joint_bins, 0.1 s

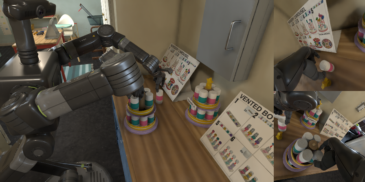R joints 118 15 -102 115 77 -96 123, 428 -22 204, 0 0 -100, 90 -43 0, 24, tips 16 19 124, 15 72 125, 6 45 63, -10 43 56, -22 42 51. L joints 112 16 -124 76 76 -75 108, 628 153 125, 0 0 -100, -71 -71 0, 36, tips 15 -11 124, 15 -82 126, 6 -44 74, -10 -40 66, -22 -39 59. Torso joints 236. Base. Camera 277 -700 675, 20 82 -53, 97 -24 -2

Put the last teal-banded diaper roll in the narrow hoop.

128 128 128 128 128 128 128 73 128 127 128 128 129 128 128 128 128 128 128 128 128 128 128 126 128 127 128 127 130 130 78 128 127 128 128 129 128 128 128 128 128 128 128 128 128 128 128 128 128 128
